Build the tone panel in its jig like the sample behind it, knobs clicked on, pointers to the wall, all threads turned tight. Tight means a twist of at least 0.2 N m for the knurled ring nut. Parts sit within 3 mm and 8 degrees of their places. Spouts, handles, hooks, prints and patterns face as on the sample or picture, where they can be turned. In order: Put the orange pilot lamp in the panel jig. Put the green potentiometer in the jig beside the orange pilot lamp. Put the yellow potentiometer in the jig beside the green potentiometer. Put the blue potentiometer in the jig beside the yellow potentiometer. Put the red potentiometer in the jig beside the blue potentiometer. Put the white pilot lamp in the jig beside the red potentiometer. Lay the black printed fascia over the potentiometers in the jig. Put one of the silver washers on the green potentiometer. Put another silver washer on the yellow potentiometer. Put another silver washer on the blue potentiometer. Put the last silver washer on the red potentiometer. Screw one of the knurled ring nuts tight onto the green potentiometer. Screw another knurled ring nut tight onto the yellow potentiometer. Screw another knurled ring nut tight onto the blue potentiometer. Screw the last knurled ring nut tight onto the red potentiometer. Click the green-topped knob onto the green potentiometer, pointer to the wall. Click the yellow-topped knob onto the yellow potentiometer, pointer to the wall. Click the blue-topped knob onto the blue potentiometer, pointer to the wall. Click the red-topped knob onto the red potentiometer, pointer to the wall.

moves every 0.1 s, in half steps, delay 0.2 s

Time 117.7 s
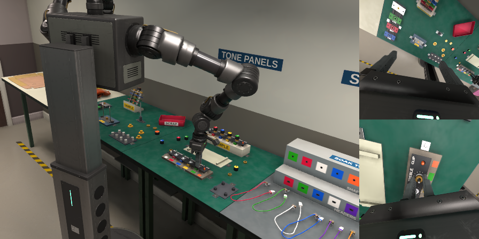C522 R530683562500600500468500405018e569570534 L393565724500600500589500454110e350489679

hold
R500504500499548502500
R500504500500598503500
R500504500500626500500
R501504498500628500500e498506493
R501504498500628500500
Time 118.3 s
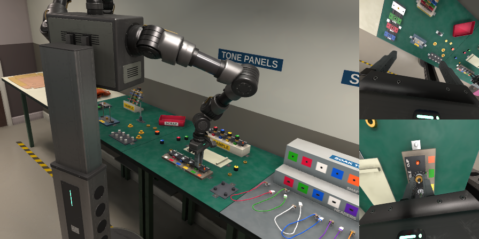C522 R530683563500600500431500428018e568571533 L393565724500600500589500454110e350489679

R500504500500628500500
R500504500500630500500
R500504500500630500500
R501504498500628500500
R500504500500628500500e498504496
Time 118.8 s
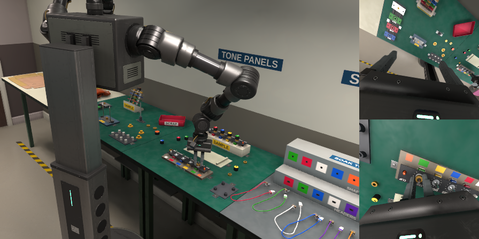C522 R530683563500600500405500531018e568572530 L393565724500600500589500454110e350489679

R500504500500628500500
R500504500500628500500
R500502500500630500500
R500502500500628500500
R500502500500628500500e498504493
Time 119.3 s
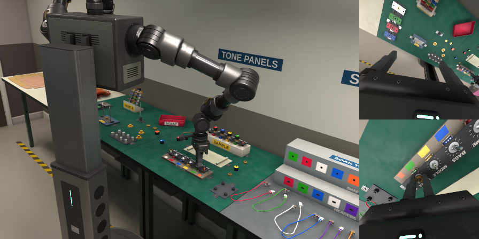C522 R530683562500600500486500599018e567573528 L393565724500600500589500454110e350489679

R500502500500628500500
R500502500500630500500
R500502500500628500500
R500502500502628501500e498504493
R500502500502628501500
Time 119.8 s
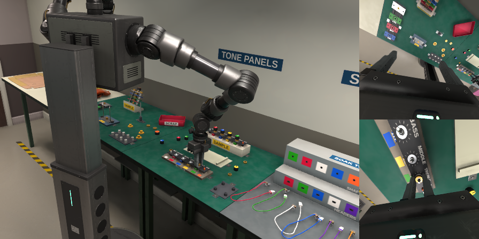C522 R530683562500600500583500555018e566575526 L393565724500600500589500454110e350489679

R500502500500628500500
R500502500500630500500
R500502500500628500500
R500502500500618500500
R500502500500580500500e499502502
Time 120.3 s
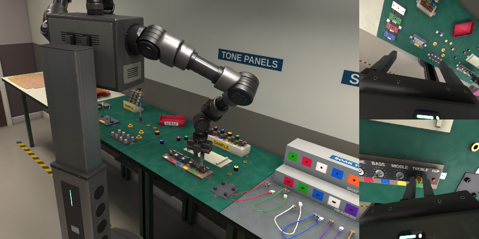C522 R530683562500600500586500449018e565576524 L393565724500600500589500454110e350489679

R500502500500534500500
hold
hold
R500502500500452500510
R500502500500406500508
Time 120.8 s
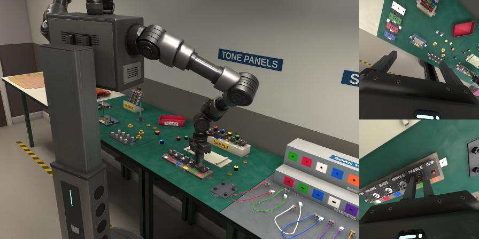C522 R530684562500600500555500416018e565577523 L393565724500600500589500454110e350489679

R500502500500382500500
R500502500500378500500
R500500500500378500500
R500498500500380500500e506490512
R500498500500380500500
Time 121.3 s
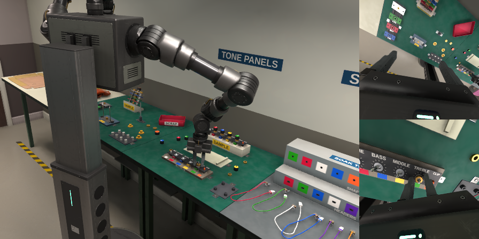C522 R530684562500600500599500486026e565576524 L394565724500600500589500454110e350489679

R500498500500378500500
R500500500500378500500
R500500500500378500500
R500500500500378500500
R500500500500378500500e504494511
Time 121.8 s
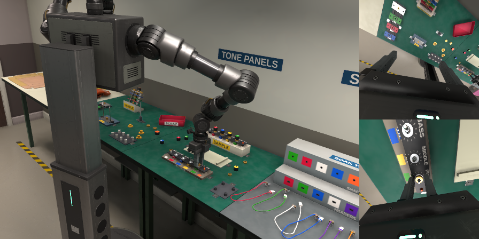C522 R530684563500600500560500580026e566575526 L393565724500600500589500454110e350489679

R500500500500380500500
R500500500500380500500
R498500499500378500500
R500500500502378501500e504492511
R500500500502378501500
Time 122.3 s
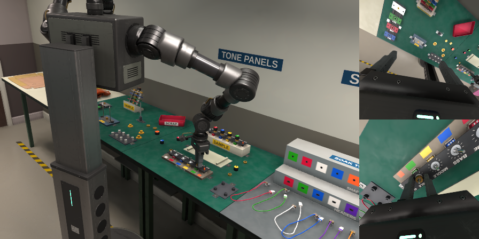C522 R531684562500600500459500591026e567574528 L393565724500600500589500454110e350489679

R502500501500378500500
R498500499500378500500
R498500499500378500500
R498500499500378500500e504492511
R502500501500378500500
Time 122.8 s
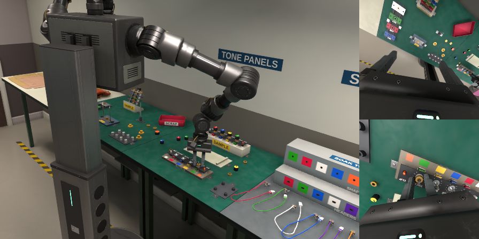C522 R530684562500600500400500507026e568572531 L394565724500600500589500454110e350489679

R502500501500380500500
R500500500500380500500
R498498499500378500500
R498498499500396500474e504492511
R500500500500476500500
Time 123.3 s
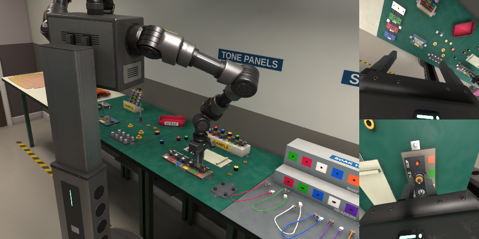C522 R530684562500600500446500416026e568571533 L394565724500600500589500454110e350489679

R500500500500566500500
R500500500500614500500
R500500500500626500500
R500500500500628500500e499504492
R500500500500628500500
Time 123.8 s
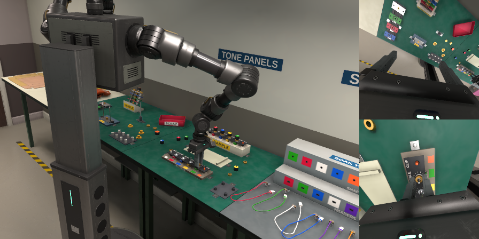C522 R530684562500600500429500430018e568571533 L394565724500600500589500454110e350489679

R500500500500626500500
R500502500500628500500
R498502499500626500500e497504490
R498502499500626500500
R498502499500626500500
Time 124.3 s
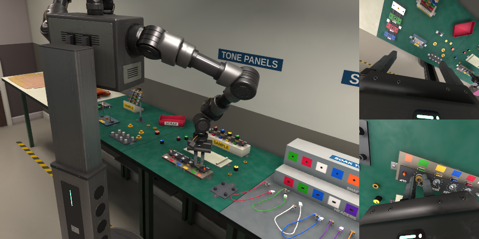C522 R531684562500600500406500535018e567573530 L393565724500600500589500454110e350489679

R498502499500626500500
R498502499500626500500e498504496
R498502499500628500500
R499502502500626500500
R499502502500626500500
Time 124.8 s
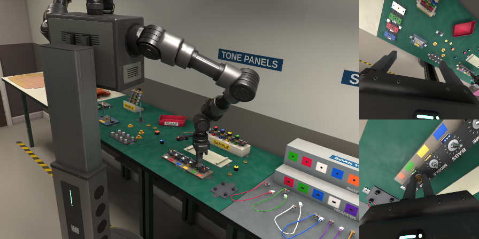C522 R531684562500600500490500600018e567574528 L393565724500600500589500454110e350489679

R499502502500628500500
R500502500500628500500
R500502500500628500500e499502494
R500502500500626500500
R500502500500628500500
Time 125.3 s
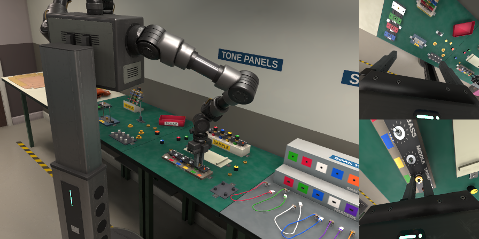C522 R531684562500600500585500552018e566575526 L393565724500600500589500454110e350489679

R500502500500628500500
R500502500500628500500
R500502500500626500500e498504496
R500502500500626500500
R500502500500618500500
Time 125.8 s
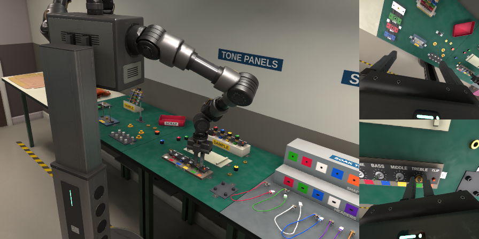C522 R531684562500600500584500445018e565577524 L393565724500600500589500454110e350489679

R500502500500576500500
R500502500500532500500
hold
hold
R500502500500448500510
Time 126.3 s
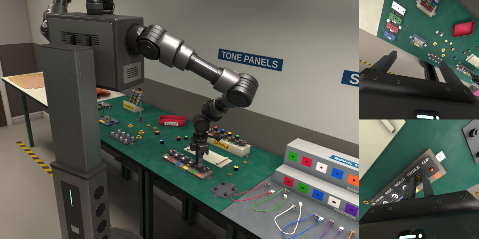C522 R531684562500600500531500405018e564578523 L393565724500600500589500454110e350489679

R500502500500398500508
R500502500500374500500e506492512
R500500500500374500500
R500498500500372500500
R498500499500372500500
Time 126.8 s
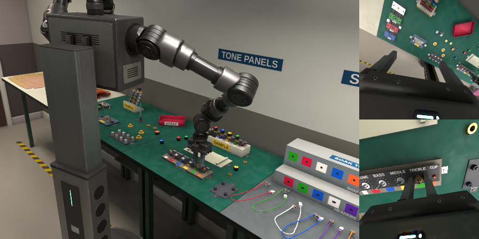C522 R531684562500600500583500444026e565577524 L394565724500600500589500454110e350489679

R498500499500372500500
R500500500500372500500
R500498500500374500500e506492512
R500500500500374500500
R499500502500372500500
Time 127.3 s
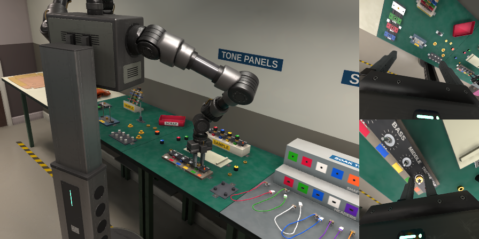C522 R531684562500600500586500551026e565576525 L393565724500600500589500454110e350489679

R500500500500372500500
R500500500500372500500
R501500498500374500500e504492511
R500500500500374500500
R500498500500372500500
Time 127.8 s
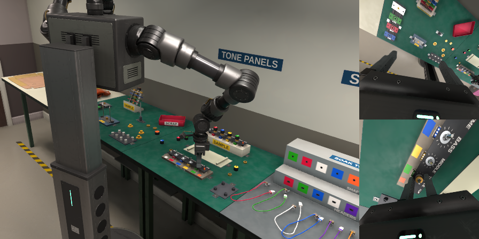C522 R530684562500600500492500600026e566574527 L393565724500600500589500454110e350489679

R498500499500372500500
R500500500500374500500e504492511
R500500500500374500500
R500500500500374500500
R498500499500374500500
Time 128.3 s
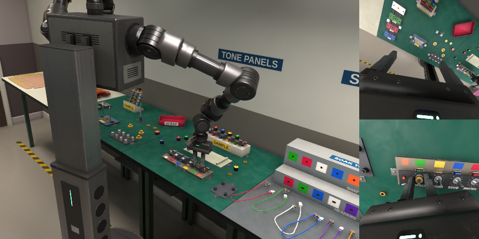C522 R531684562500600500407500536026e567573530 L393565724500600500589500454110e350489679

R500498500500374500500e504492511
R500498500500374500500
R500500500500372500500
R500500500500372500500
R500500500500388500474e505492514
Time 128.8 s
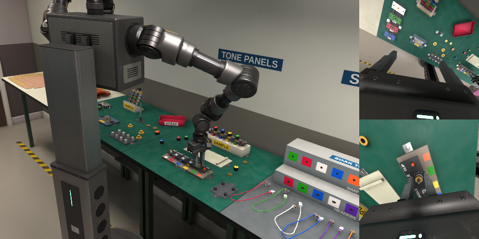C522 R530684563500600500427500432026e568571533 L393565724500600500589500454110e350489679

R500500500500472500500
R500500500499564502500
R500500500499616502500
R500500500500626500500
R498500499501626498500
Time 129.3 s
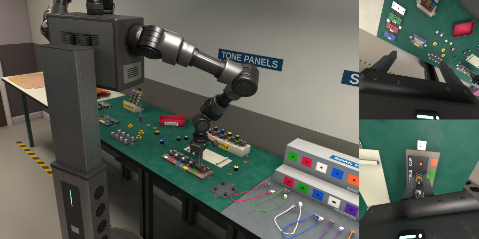C522 R531684562500600500445500416018e568571534 L393565724500600500589500454110e350489679

R498500499500628500500e497504490
R500500500500626500500
R500500500500626500500
R498500499500628500500
R498500499500628500500e498504493
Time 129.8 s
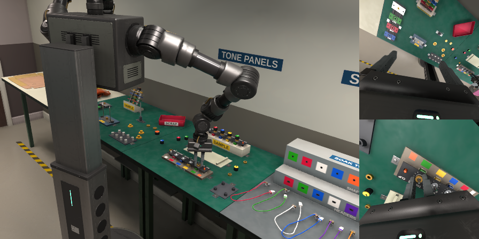C522 R531684562500600500401500512018e568572531 L394565724500600500589500454110e350489679

R498500499500628500500
R498502499500628500500
R500502500500626500500
R500502500500626500500
R499502502500626500500e498506496
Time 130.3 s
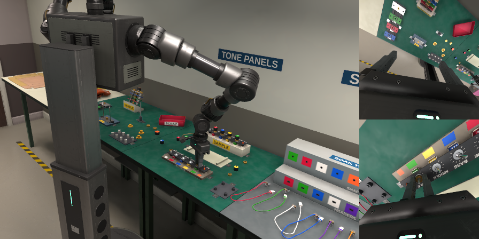C522 R531684562500600500469500595018e567574528 L394565724500600500589500454110e350489679

R499500502500628500500
R499502502500626500500
R500502500500626500500
R500502500500626500500e498504493
R500502500500628500500
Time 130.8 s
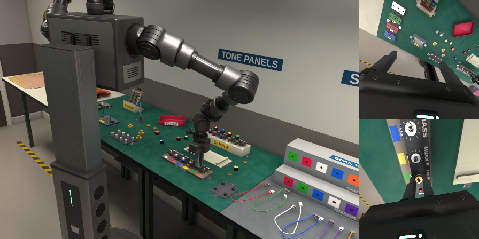C522 R531684562500600500572500570018e566575526 L394565724500600500589500454110e350489679

R500502500500628500500
R500502500500626500500
R500502500500626500500e499502492
R500502500500628500500
R500502500500628500500
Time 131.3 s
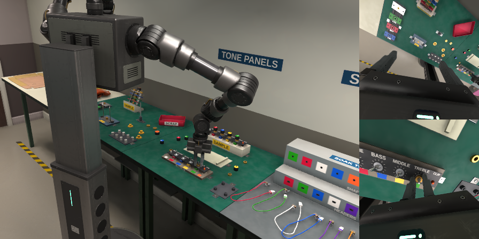C522 R530684562500600500594500466018e565577524 L393565724500600500589500454110e350489679

R500502500500618500500
R500502500500578500500
R500502500500532500500
hold
hold
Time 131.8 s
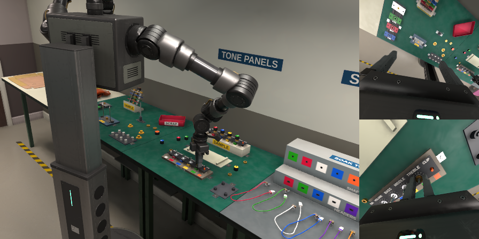C522 R530684562500600500532500405018e564578522 L393565724500600500589500454110e350489679

R500500500500450500510e504494508
R500500500500400500508
R500502500500376500500
R500500500500372500500
R500500500500372500500
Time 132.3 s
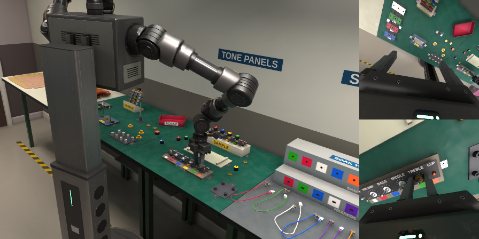C522 R530684563500600500568500427028e564577523 L393565724500600500589500454110e350489679

R500498500500372500500e506492512
R500500500500374500500
R500500500500374500500
R500500500500372500500
R500500500500372500500
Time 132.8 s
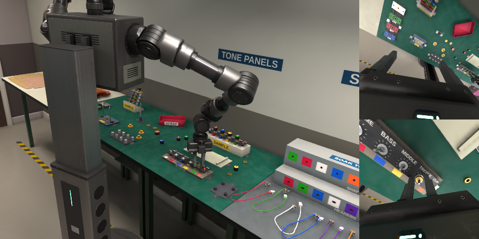C522 R530684562500600500595500530026e565576525 L393565724500600500589500454110e350489679

R500500500500374500500e506492512
R500500500500376500500
R500498500500374500500
R500500500500374500500
R500500500500374500500
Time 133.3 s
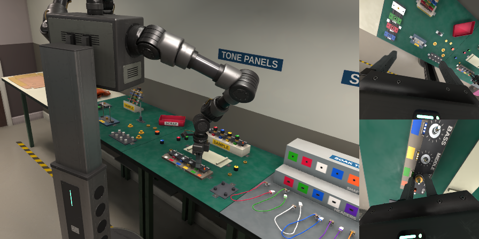C522 R531684562500600500515500599026e566575527 L393565724500600500589500454110e350489679

R500500500500372500500e505492514
R500498500500372500500
R500500500500372500500
R498500499500376500500
R500500500500374500500
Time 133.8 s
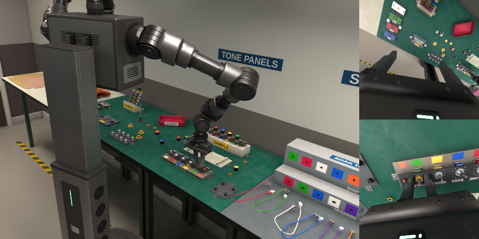C522 R531684563500600500417500556026e567573530 L394565724500600500589500454110e350489679

R500500500500372500500e505492514
R500500500500372500500
R500498500502372501500
R498500499500372500500
R500500500500374500500
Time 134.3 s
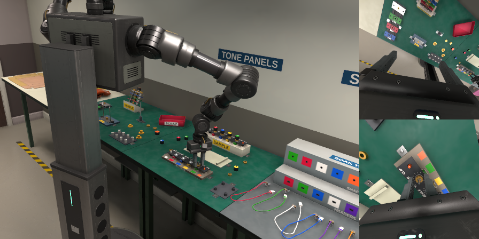C522 R530684563500600500413500450026e568572533 L393565724500600500589500454110e350489679

R500500500500390500474e505492514
R500500500500472500500
R500500500500558500500
R500500500500608500500
R501500498500618500500
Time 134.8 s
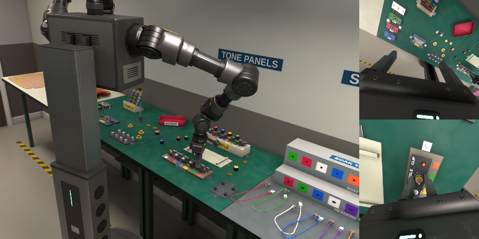C522 R530684563500600500464500407019e568571535 L393565724500600500589500454110e350489679

R498500499500620500500
R498500499500620500500e499502494
R500500500500620500500
R500500500500620500500
R498500499500620500500
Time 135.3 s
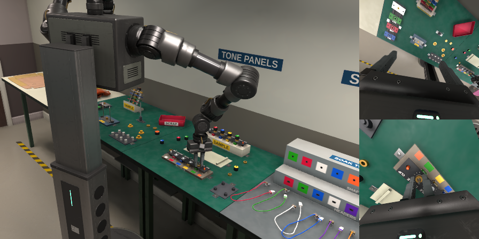C522 R531684562500600500401500483018e568572532 L394565724500600500589500454110e350489679

R498500499500618500500
R498500499500618500500
R498500499500618500500e499502494
R498500499500618500500
R498500499500620500500
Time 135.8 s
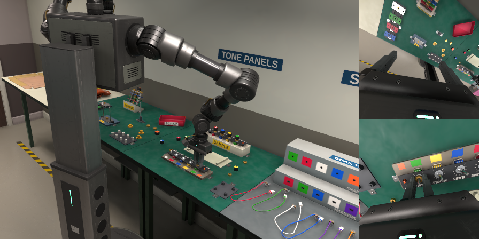C522 R531684562500600500445500584018e567574529 L394565724500600500589500454110e350489679

R499500502500620500500
R499500502500618500500
R499500502500618500500
R499500502502620501500e498502496
R499500502502622501500
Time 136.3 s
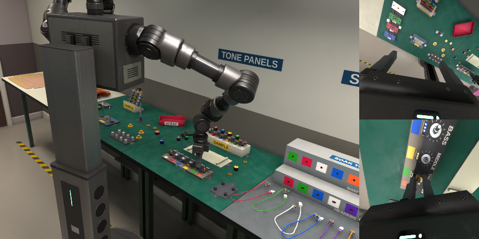C522 R531684562500600500535500594018e566575527 L394565723500600500589500454110e350489679

R500500500500622500500
R501500498500622500500
R501500498500622500500
R498500499500622500500
R498500499500620500500e498502499
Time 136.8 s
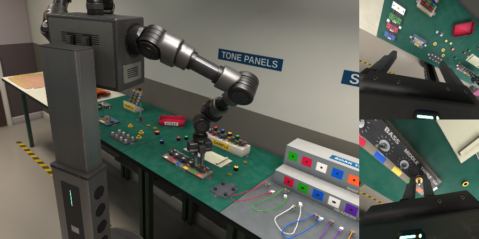C522 R531684563500600500599500516018e565576525 L393565724500600500589500454110e350489679

R500500500500620500500
R499500502500612500500
R500500500500574500500
hold
hold
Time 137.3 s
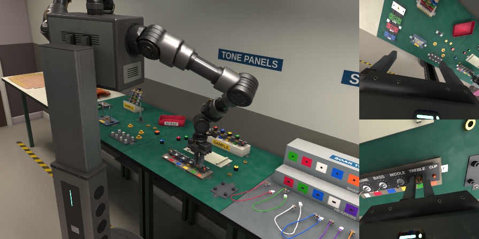C522 R531684562500600500567499426018e564577524 L394565724500600500589500454110e350489679

hold
hold
R498500499500530500500
R498500499500554500500
R500500500500544500500
R502500501500520500500
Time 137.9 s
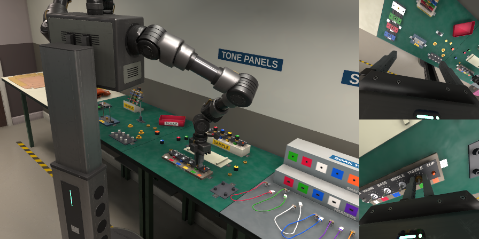C522 R530685562500600500552500414018e564578523 L394565724500600500589500454110e350489679

hold
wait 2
R500500500500502500510
R500500500500502500508
hold
hold
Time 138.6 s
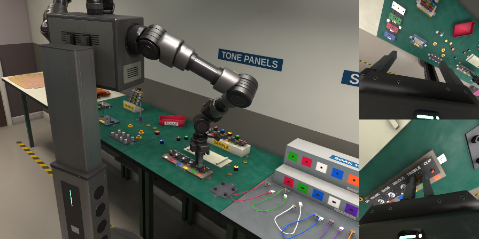C522 R531685562500600500540500408018e564578523 L393565724500600500589500454110e350489679

R500500500500482500500
R500498500500436500500
R500498500500414500474
R500500500500440500500
hold
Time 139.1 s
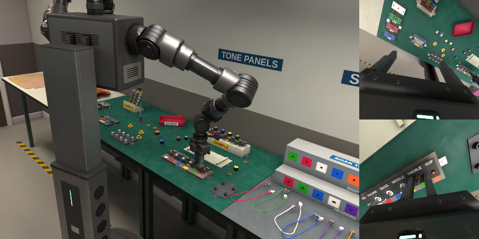C522 R531684562500600500555500417026e564578523 L393565724500600500589500454110e350489679

hold
R500500500500510500500
R500500500500538500500e502498501
R500500500500552500500
R500500500500536500500
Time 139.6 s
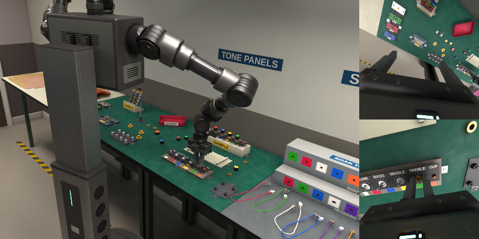C522 R531684562500600500574500432018e564578523 L393565724500600500589500454110e350489679

hold
hold
hold
R498500499500500500514
hold
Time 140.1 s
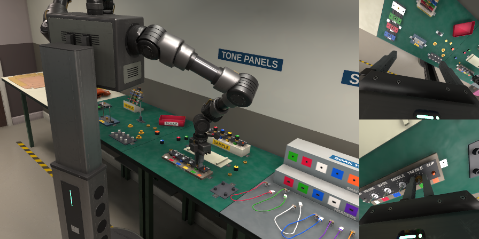C522 R531684562500600500556500417018e564577523 L394565724500600500589500454110e350489679

hold
hold
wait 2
R500488500500482500500
R502472501500460500500
R506456499500428500500
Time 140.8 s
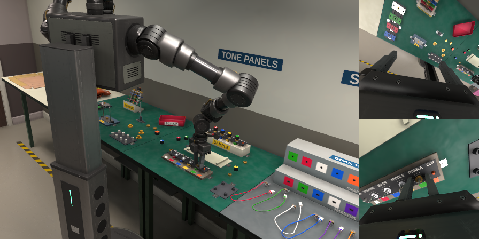C522 R530684562500600500557500418032e564577523 L393565724500600500589500454110e350489679

R514448498500400500500
R538460494500384500500
R561478489500380500500
R582498485500384500500
R596510483500386500500e507462480
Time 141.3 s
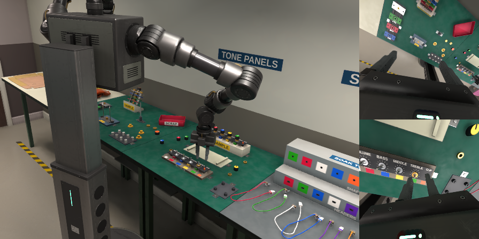C522 R536674562500600500598500481032e567570521 L393565724500600500589500454110e350489679

R602520482500386500500
R599526483500384500500
R585530484500380500500
R567532488500378500500
R543528493501388498500
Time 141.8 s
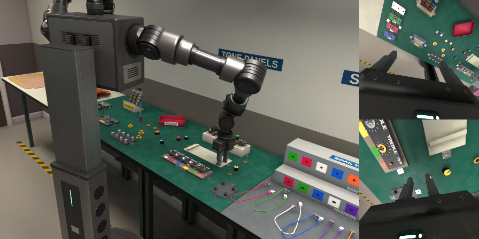C522 R560678557500600500568500574032e568562516 L394565724500600500589500454110e350489679

R521522496501402498500
R507512498500432500500
R500506500500464500500
R500502500500488500500
hold
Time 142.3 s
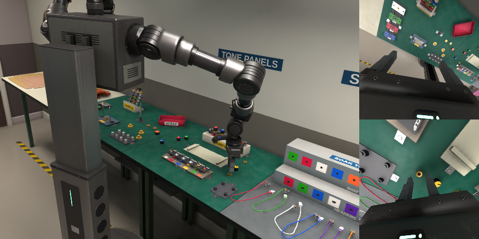C522 R568684556499600500493500600032e568565518 L394565724500600500589500454110e350489679

hold
R500510500501500498500
R500520500
R498530499
R500532500
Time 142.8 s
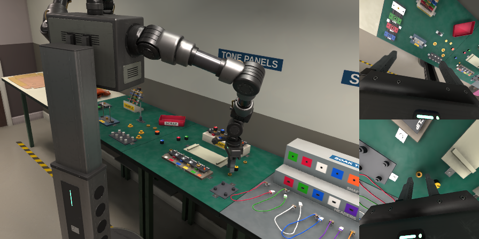C522 R568686556500600500490500599032e568565519 L393565724500600500589500454110e350489679

R500526500e498518516
R500516500e500508513
R500508500
hold
hold
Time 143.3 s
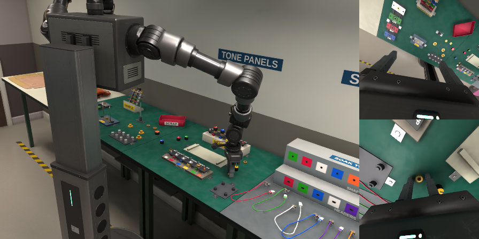C522 R568692556500600500490500600032e567569522 L394565724500600500589500454110e350489679

R500500500500500500468
hold
hold
hold
hold
hold
